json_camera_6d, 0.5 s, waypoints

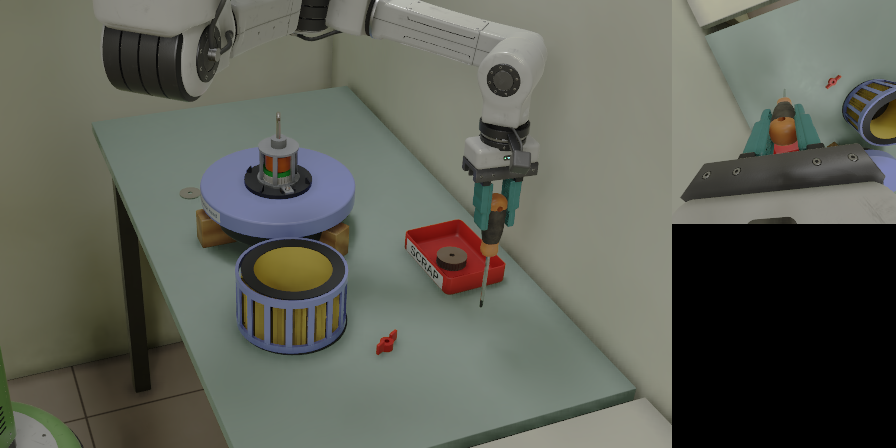R 230 -10 1447, -2 87 50, -96 13 -26, 30. Base. Camera 998, 3 -84 -54
{"arm": {"position": [0.230, -0.010, 1.447], "rotation": [0.292, 0.480, -0.827, -0.956, 0.130, -0.262], "gripper": 0.030}, "base": [0.000, 0.000, 0.000]}

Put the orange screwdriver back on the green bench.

{"arm": {"position": [0.264, 0.082, 1.423], "rotation": [0.591, 0.408, -0.696, -0.806, 0.298, -0.511], "gripper": 0.021}, "base": [0.000, 0.000, 0.000]}
